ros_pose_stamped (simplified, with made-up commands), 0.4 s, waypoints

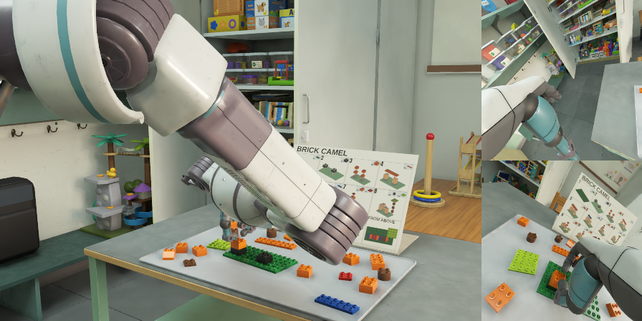R 731 -192 53, 4 -2 -100, 84 -53 5, 9, tips 24 37 132, 27 77 134, 9 56 79. L 683 237 466, 0 0 -100, -93 -37 0, 119, tips 22 14 152, 30 -130 154, 6 -130 154. Camera -559 -514 522, 96 23 -18, 24 -97 -1
right_pose: {position: {x: 0.7312, y: -0.1919, z: 0.0535}, orientation: {x: 0.876, y: 0.482, z: 0.013, w: 0.020}}
right_gripper: {position: 0.0090}
right_thumb: {thumb_x: 0.0239, thumb_y: 0.0372, thumb_z: 0.1316}
right_index: {index_x: 0.0270, index_y: 0.0775, index_z: 0.1338}
right_middle: {middle_x: 0.0087, middle_y: 0.0558, middle_z: 0.0790}
left_pose: {position: {x: 0.6831, y: 0.2368, z: 0.4661}, orientation: {x: -0.828, y: 0.560, z: 0.000, w: 0.002}}
left_gripper: {position: 0.1190}
left_thumb: {thumb_x: 0.0216, thumb_y: 0.0135, thumb_z: 0.1519}
left_index: {index_x: 0.0299, index_y: -0.1296, index_z: 0.1536}
left_middle: {middle_x: 0.0058, middle_y: -0.1302, middle_z: 0.1545}

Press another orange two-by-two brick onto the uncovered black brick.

right_pose: {position: {x: 0.6689, y: -0.3190, z: 0.0447}, orientation: {x: 0.817, y: 0.576, z: 0.016, w: 0.013}}
right_gripper: {position: 0.0112}
right_thumb: {thumb_x: 0.0238, thumb_y: 0.0357, thumb_z: 0.1327}
right_index: {index_x: 0.0261, index_y: 0.0808, index_z: 0.1352}
right_middle: {middle_x: 0.0087, middle_y: 0.0540, middle_z: 0.0913}
left_pose: {position: {x: 0.6829, y: 0.2363, z: 0.4652}, orientation: {x: -0.828, y: 0.561, z: 0.000, w: 0.002}}
